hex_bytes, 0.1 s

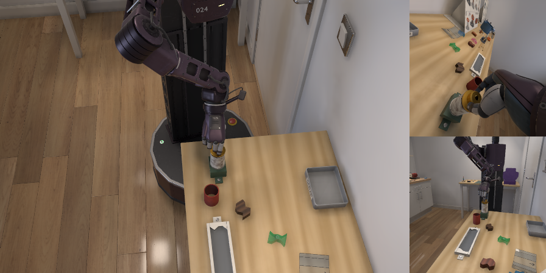R 28 1019 690, -1 100 0, -3 0 -100, 12, tips 14 23 104, 13 57 105, 5 37 60, -8 34 54, -18 33 48. Base. Camera 1146, -1 81 58, 100 1 0

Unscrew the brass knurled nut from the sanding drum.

7F97FF7FA8037FB579FFF800800800800800800800800800800800800800800800800800800
